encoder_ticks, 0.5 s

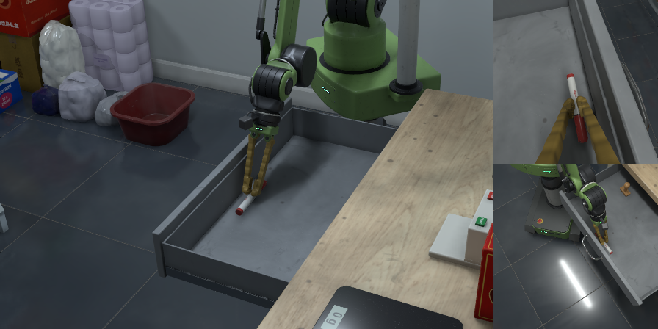R joints -45 31 158 -3 64 1, 498 446 31, 33 28 -90, 70 -71 4, 4. Torso joints 185. Camera 899 1935 1103, -21 -81 -55, -96 29 -6
1531,2396,3850,2014,2771,2056,4,185

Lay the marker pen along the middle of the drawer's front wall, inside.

1534,2410,3860,2019,2775,2053,17,184
